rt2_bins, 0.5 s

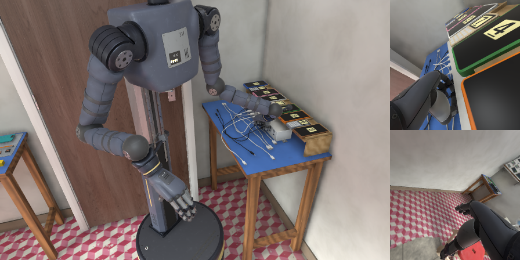R 340 -301 209, 0 0 -100, 99 17 0, 96, tips 15 -12 123, 21 106 124, 4 106 125, -13 107 122, -28 104 102. L 242 506 18, -3 11 -99, 87 -49 -8, 2, tips 15 -35 105, 18 -60 108, 7 -45 63, -10 -42 56, -22 -42 51. Base. Camera 752 -672 830, -55 64 -54, 78 62 -5

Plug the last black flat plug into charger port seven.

0 128 128 128 128 128 128 0 128 128 128 128 128 128 128 128 128 128 128 128 128 128 128 120 117 127 142 114 106 231 128 132 128 127 124 128 128 128 128 128 128 128 128 128 128 128 128 128
